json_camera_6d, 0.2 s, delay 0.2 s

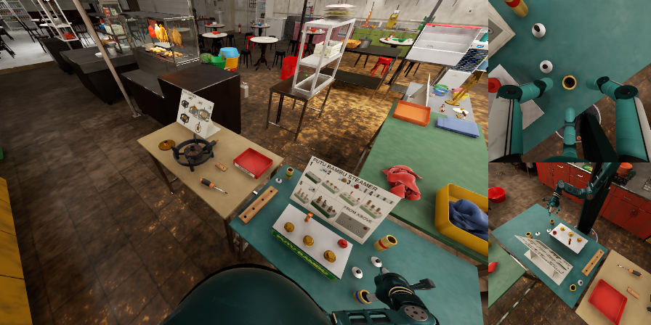R 483 457 566, 30 62 73, -30 78 -54, 61, tips 0 -39 152, 34 19 152, -34 19 152. Base. Camera 898, 0 -69 -72
{"arm": {"position": [0.483, 0.457, 0.566], "rotation": [0.905, 0.052, -0.422, -0.298, 0.785, -0.543], "gripper": 0.061, "thumb": [0.000, -0.039, 0.152], "index": [0.034, 0.019, 0.152], "middle": [-0.034, 0.019, 0.152]}, "base": [0.000, 0.000, 0.000]}

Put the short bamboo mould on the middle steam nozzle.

{"arm": {"position": [0.483, 0.483, 0.594], "rotation": [0.905, 0.052, -0.422, -0.298, 0.785, -0.544], "gripper": 0.061, "thumb": [0.000, -0.039, 0.152], "index": [0.033, 0.019, 0.152], "middle": [-0.033, 0.019, 0.152]}, "base": [0.000, 0.000, 0.000]}
